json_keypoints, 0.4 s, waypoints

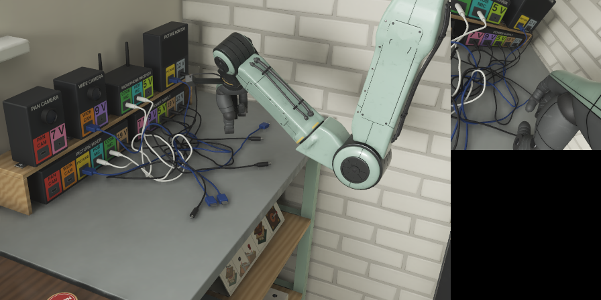R 486 -121 122, -7 -3 -100, 46 -89 -1, 10, tips 22 36 129, 24 77 130, 8 52 90, -13 48 80. Base. Camera -47 1004 707, 39 -80 -46, -90 -45 2
{"arm": {"points": [495.3, -117.2, 241.4, 479.4, -107.6, 121.9, 493.4, -134.4, 121.7], "thumb": [22.4, 35.6, 128.6], "index": [23.6, 77.4, 130.1], "middle": [7.5, 52.4, 90.0], "ring": [-13.1, 48.4, 80.1]}, "base": [0.0, 0.0, 0.000]}

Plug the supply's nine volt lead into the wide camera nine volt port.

{"arm": {"points": [446.0, -166.5, 166.4, 410.8, -176.1, 51.1, 429.9, -199.7, 51.2], "thumb": [22.3, 35.3, 128.7], "index": [23.5, 77.6, 130.2], "middle": [7.5, 52.4, 90.2], "ring": [-13.0, 48.4, 80.3]}}
